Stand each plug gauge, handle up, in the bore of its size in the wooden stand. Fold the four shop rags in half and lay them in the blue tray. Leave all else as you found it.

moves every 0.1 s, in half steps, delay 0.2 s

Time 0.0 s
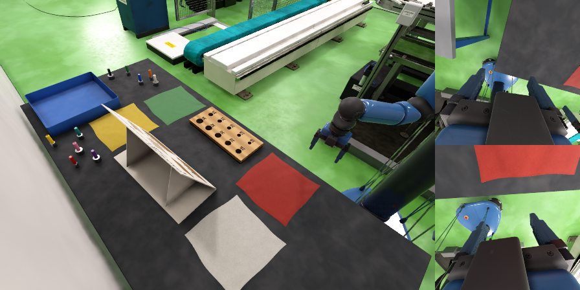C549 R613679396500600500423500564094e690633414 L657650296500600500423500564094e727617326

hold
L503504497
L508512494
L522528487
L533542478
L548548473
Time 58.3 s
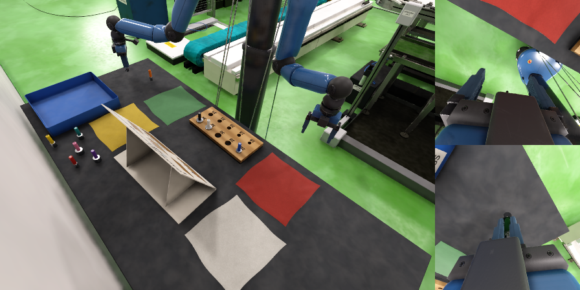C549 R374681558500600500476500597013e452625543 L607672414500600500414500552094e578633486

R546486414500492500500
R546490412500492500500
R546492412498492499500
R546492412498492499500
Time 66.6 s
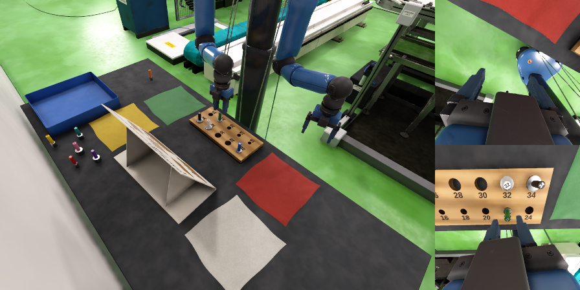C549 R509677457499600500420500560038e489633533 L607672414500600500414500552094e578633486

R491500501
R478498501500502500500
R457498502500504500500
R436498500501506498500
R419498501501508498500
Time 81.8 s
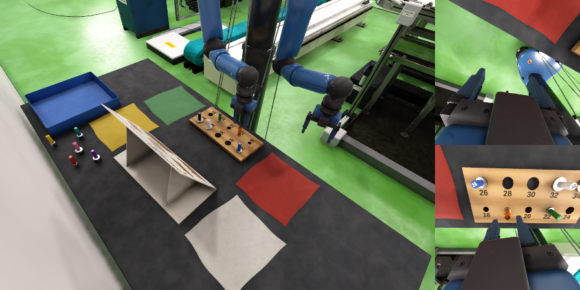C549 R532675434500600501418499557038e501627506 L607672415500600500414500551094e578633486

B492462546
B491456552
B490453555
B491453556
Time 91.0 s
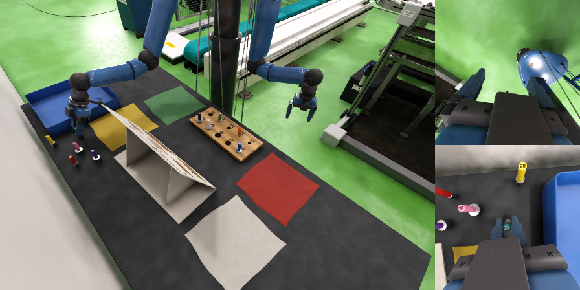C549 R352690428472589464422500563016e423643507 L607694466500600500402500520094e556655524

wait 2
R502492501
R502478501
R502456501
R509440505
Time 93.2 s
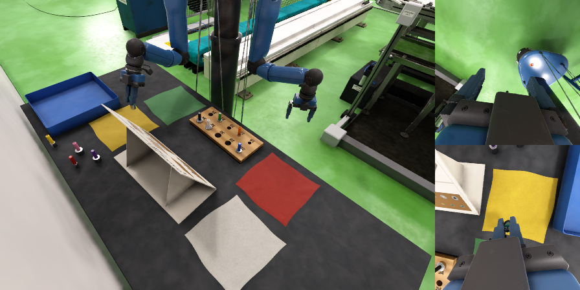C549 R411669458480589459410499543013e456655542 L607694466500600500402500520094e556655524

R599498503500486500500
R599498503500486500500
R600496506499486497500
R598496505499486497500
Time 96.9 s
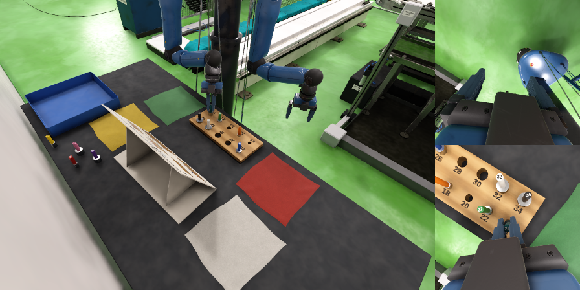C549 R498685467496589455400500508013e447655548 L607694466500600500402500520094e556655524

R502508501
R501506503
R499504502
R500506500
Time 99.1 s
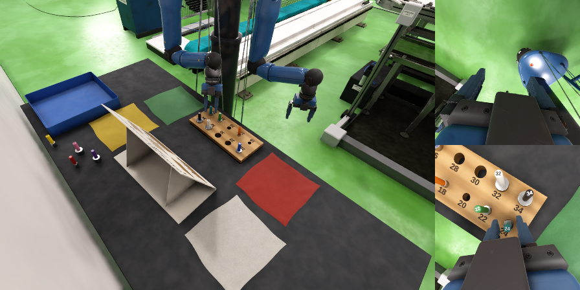C549 R498687467496589455400500508038e446655549 L607694466500600500402500520094e556655524

R500444500
R500440500
R500464500
hold
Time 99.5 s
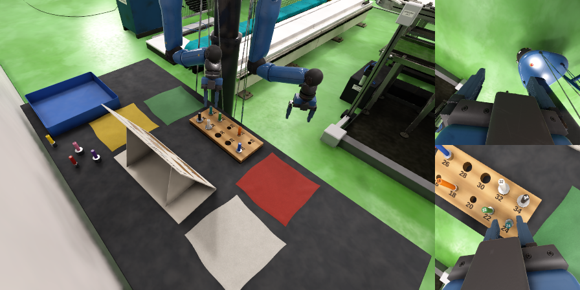C549 R498677467497589455400500508038e448655547 L607694466500600500402500520094e556655524

hold
R490500499
R476498496500502500500
R454498492500506500500
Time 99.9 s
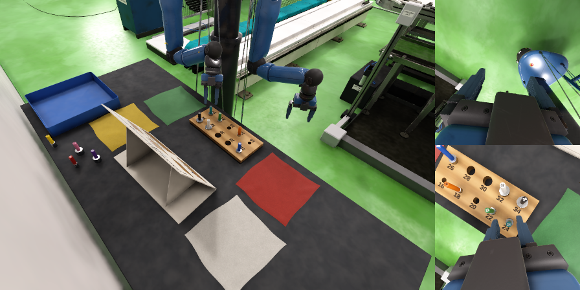C549 R498675467496589455400500508038e450655545 L607694466500600500402500520094e556655524

R436498490499508502500
R418496486497508501500
R409496482498510499500
R404496483500510500500
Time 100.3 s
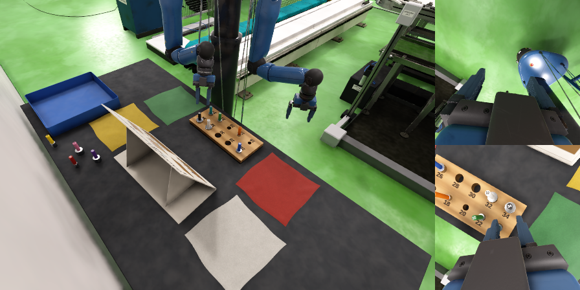C549 R489674465495589456401500511038e448655549 L607694466500600500402500520094e556655524

R406498483499510502500
R406498483499510502500
R404498485499512502500
R403498486499512502500
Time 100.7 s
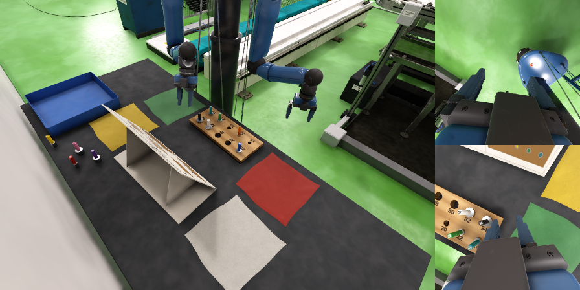C549 R465674461491589456402500519038e449654556 L607694466500600500402500520094e556655524

R402500488499510502500
R402502488499512502500
R402502488499512502500
R402500488499512502500
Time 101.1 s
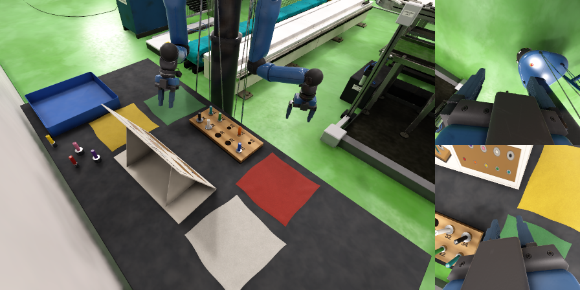C549 R444674458488589456404500527038e455654557 L607694466500600500402500520094e556655524

R404500489500512500500
R404502489500510500500
R402502488499510502500
R404502485499512502500
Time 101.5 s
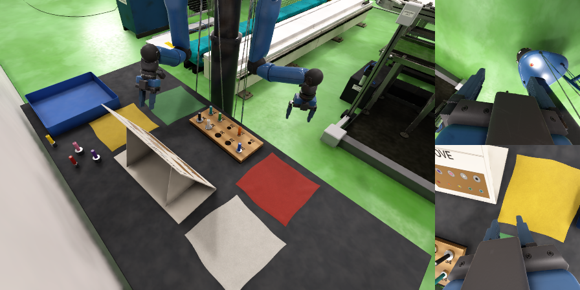C549 R423674455484589457406501535038e458655549 L607694466500600500402500520094e556655524

R408502478501512503500
R413502469501510503500
R421500459500508500500
R428500447500506500500
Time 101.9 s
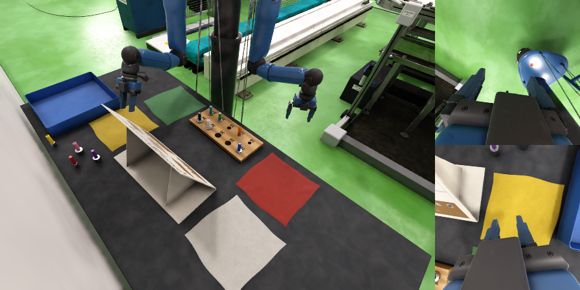C549 R402675451480589459410500543038e454655538 L607694466500600500402500520094e556655524

R431502437499506502500
R435502432
R438502429500504500500
R439502427500504500500
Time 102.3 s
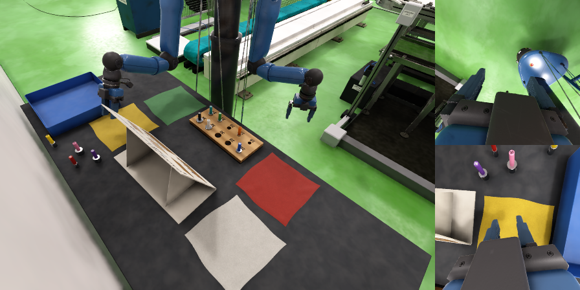C549 R386675439479589460412500547038e443653524 L607694466500600500402500520094e556655524

R440502425499504502500
R440502425499504502500
R442500426500504500500
R446500432500504500500
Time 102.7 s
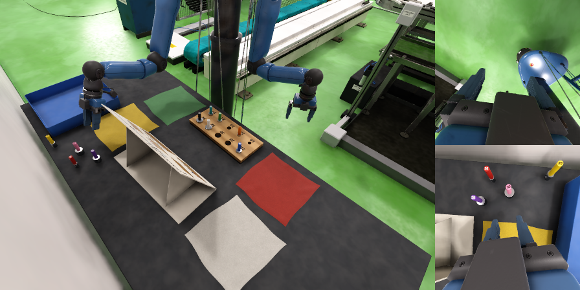C549 R372676423477589461413500549038e432647509 L607694466500600500402500520094e556655524

R454500443499504502500
R469500461
R483500475
R491508488
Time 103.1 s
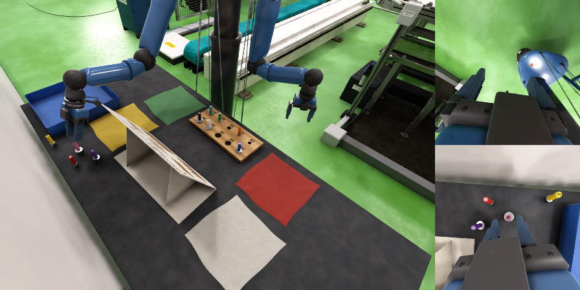C549 R361677409476589461414500552038e422637496 L607694466500600500402500520094e556655524

R499518497
R502530501500502500500
R501536498
R501536498
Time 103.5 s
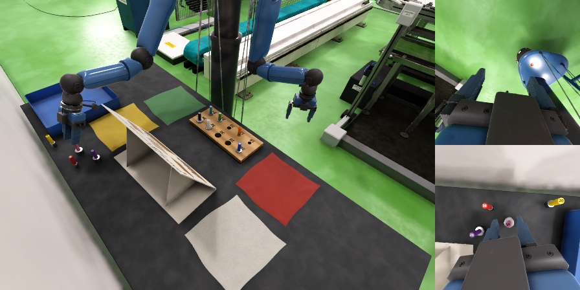C549 R359680407476589461415499552038e420635494 L607694466500600500402500520094e556655524

R500534500
R501528503
R499518502
R500510500
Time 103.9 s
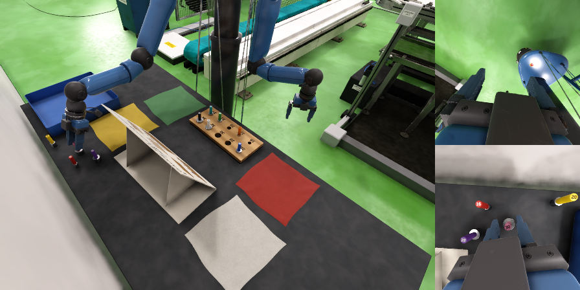C549 R359688407476589462415499553038e421635494 L607694466500600500402500520094e556655524

hold
R500500500
R500500500500500500462
hold
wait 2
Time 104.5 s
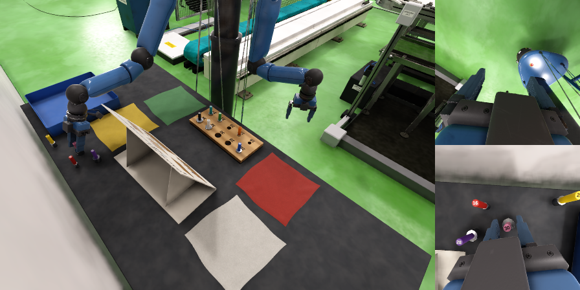C549 R359690407476589462415499553038e421635494 L607694466500600500402500520094e556655524

hold
hold
hold
hold
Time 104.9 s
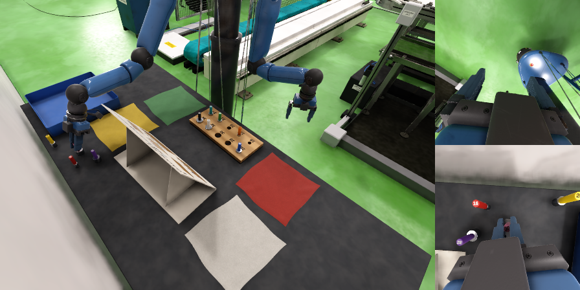C549 R359690406476589461415499553013e421635494 L607694466500600500402500520094e556655524

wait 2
R500490500
R501476503
R501454503
R507440509
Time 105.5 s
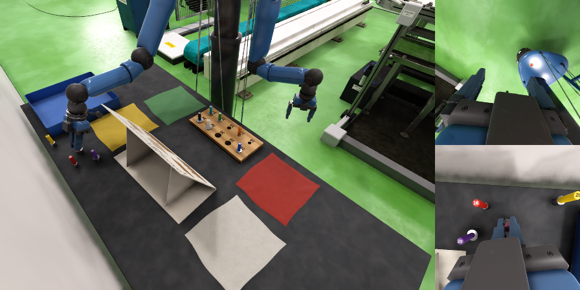C549 R359688407476589462415499553014e421635494 L607694466500600500402500520094e556655524

R521442529498498499500
R537456550
R549470566500498500500
R556482575
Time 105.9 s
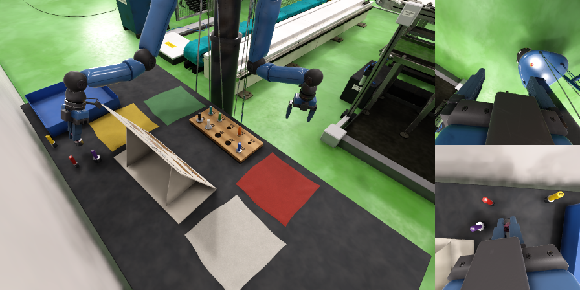C549 R363677411476589461414500552014e422638496 L607694466500600500402500520094e556655524

R558488580500496500500
R560490581501496498500
R560490581501496498500
R560488581
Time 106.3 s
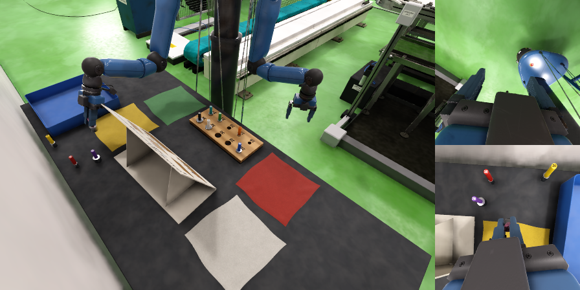C549 R375673428477589460413500550014e432647510 L607694466500600500402500520094e556655524

R562488577500496500500
R566490570
R577492553503494499500
R588494532503492499500
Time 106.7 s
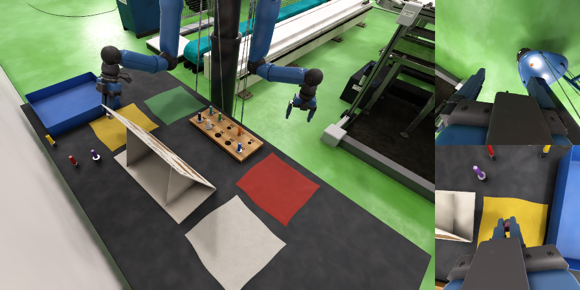C549 R388670445478589459412500548014e443653524 L607694466500600500402500520094e556655524

R596496517500490500500
R603496509500488500500
R604496505501488498500
R602496507499488497500
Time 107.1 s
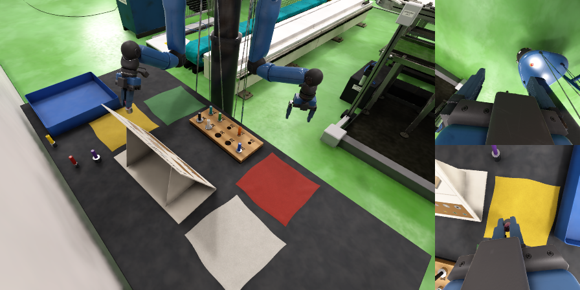C549 R405669452480589459410500543014e452655536 L607694466500600500402500520094e556655524

R602496507498488499500
R602496505500488500500
R604496501501488498500
R603496497501490498500
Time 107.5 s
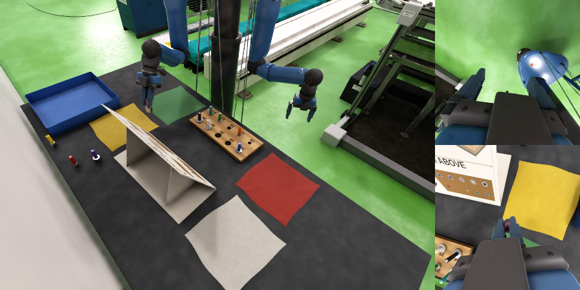C549 R428668453484589457406500535014e456655545 L607694466500600500402500520094e556655524

R600498487501492498500
R598500476499494497500
R597500467498494499500
R596500462500494500500
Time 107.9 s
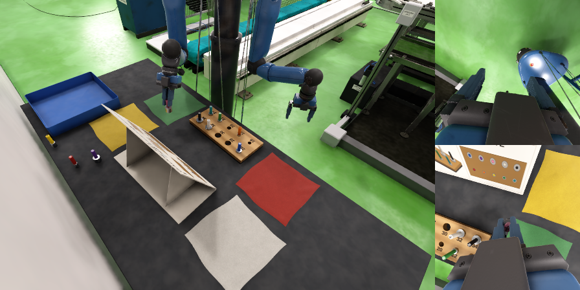C549 R453667452487589457404500528014e454655547 L607694466500600500402500520094e556655524

R596500462501496498500
R596498462501496498500
R597498460500494500500
R594500462
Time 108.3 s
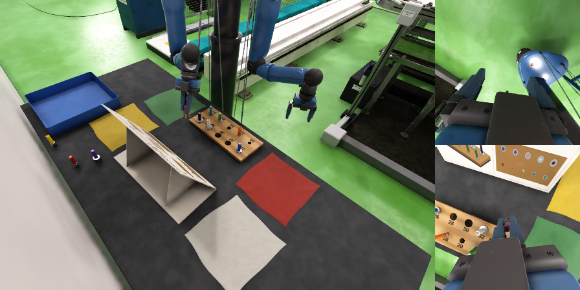C549 R474668444489589456403500525014e456655537 L607694466500600500402500520094e556655524

R594500463499496497500
R589498464499496497500
R577498470500496500500
R559498477500496500500
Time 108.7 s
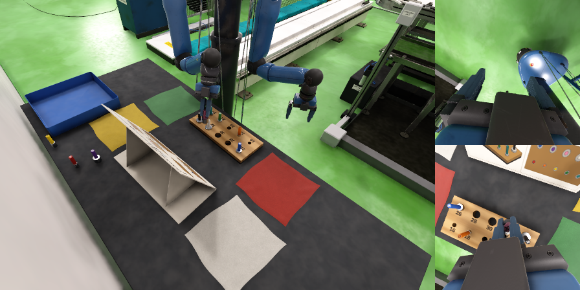C549 R494668436490589456402500522014e464654524 L607694466500600500402500520094e556655524

R540498484
R524502492
R512526496
R503550499
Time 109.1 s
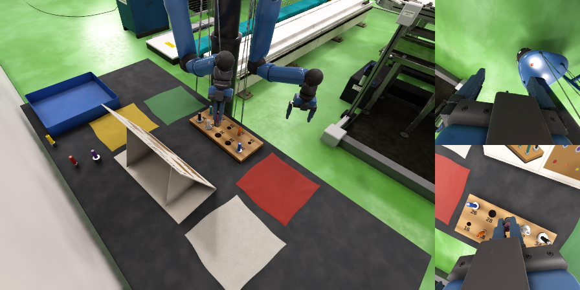C549 R506668431491589456402500520014e471651517 L607694466500600500402500520094e556655524

R499554502
R499542502
R499522502
R500506500
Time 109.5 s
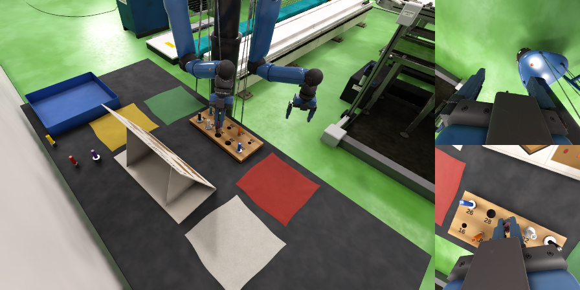C549 R507678431491589456402500520014e470652519 L607694466500600500402500520094e556655524

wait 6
R499498502
hold
hold
R500498500
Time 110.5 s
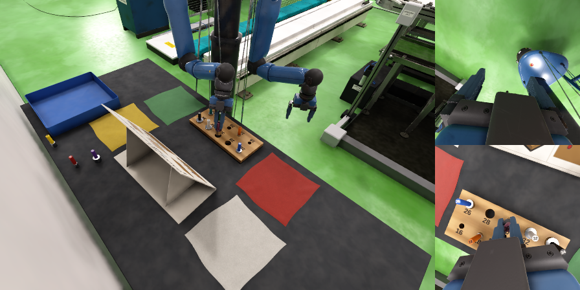C549 R507680431491589456402500520014e469652520 L607694466500600500402500520094e556655524

R500500500
R500506500
R499510502
R499510502
R500508500
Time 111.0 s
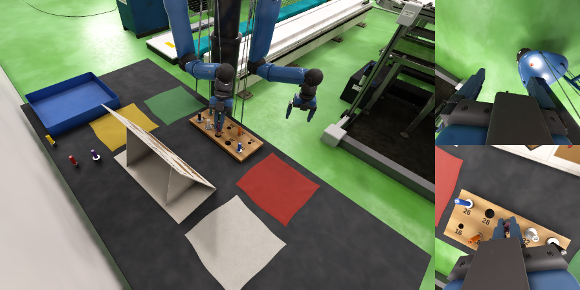C549 R507681431491589456402500520014e469652520 L607694466500600500402500520094e556655524

R500506500
R500504500
R499504502
R499506502
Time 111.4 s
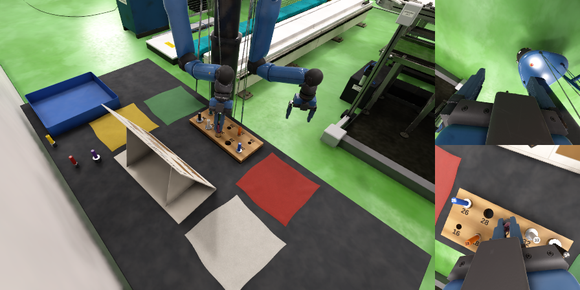C549 R507682431491589456402500520014e468652520 L607694466500600500402500520094e556655524

R500506500
R500506500
R500508500
R500510500
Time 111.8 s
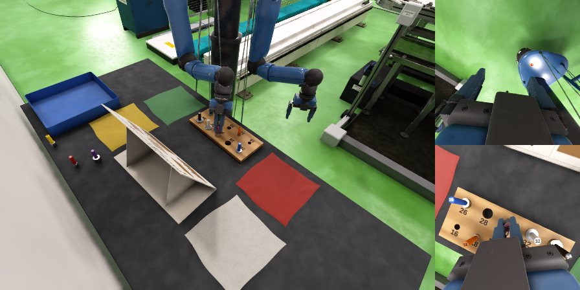C549 R507684431491589456402500520014e468652521 L607694466500600500402500520094e556655524

R499510502
R499508502
R500506500
R500504500
